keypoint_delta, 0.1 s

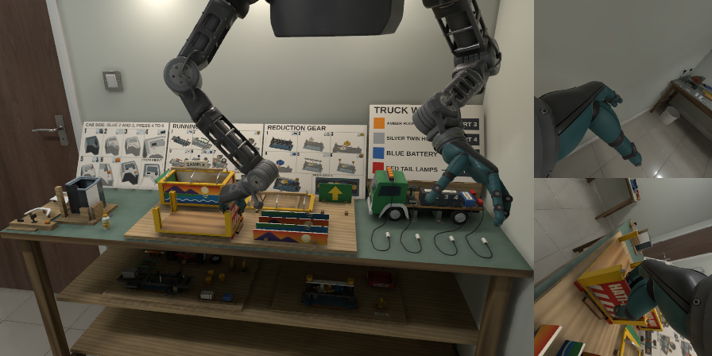R -126 558 1157, 2 84 55, -99 -7 14, 21, tips 15 29 125, 23 65 125, 6 64 125, -10 41 66. L 354 317 650, -45 67 -59, -85 -12 51, 96, tips 15 12 123, 21 -106 124, 4 -106 125, -13 -107 122. Base. Camera 642, -1 36 93, 100 3 0

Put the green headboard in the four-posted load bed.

R500488500t500499500i500500500m500501500r500500500 B500500500
